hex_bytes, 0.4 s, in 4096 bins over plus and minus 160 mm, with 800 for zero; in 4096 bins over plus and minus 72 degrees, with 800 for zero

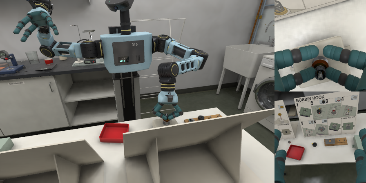R -398 41 625, 23 51 -83, -97 14 -18, 112, tips 19 -66 131, 19 66 131, -19 66 131, -19 -66 131. L 115 413 509, -3 93 -36, -100 0 9, 4, tips 19 11 107, 19 -10 106, -19 -13 108, -19 14 108. Base. Camera 485, -2 46 89, 100 4 0

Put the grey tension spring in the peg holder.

80080080080080080000080080080080080080080080080080080080085E8026F7800800800FFF8007ED7FC8008157FE80080D7FE8007F4806800800800
